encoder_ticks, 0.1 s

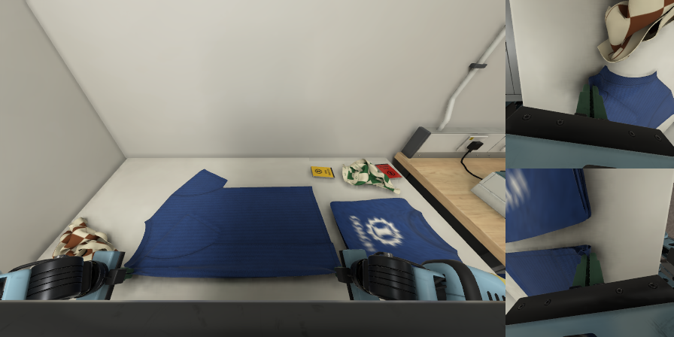R joints 31 66 -65 142 27 -79 -17, 264 -261 879, 33 1 -94, -94 -1 -34, 3. L joints 37 89 -74 138 32 -55 -21, 260 373 881, 34 1 -94, 94 0 34, 3. Torso joints 517. Base. Head 0 42. Camera 96 0 1448, 74 0 -67, 0 -100 0
2404,2805,1303,3668,2357,1146,1860,3,2467,3060,1212,3622,2418,1423,1810,3,517,0,0,2048,2049,2525

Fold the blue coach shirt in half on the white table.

2404,2805,1303,3668,2357,1146,1860,13,2466,3062,1211,3624,2415,1424,1812,18,517,0,0,2048,2048,2525
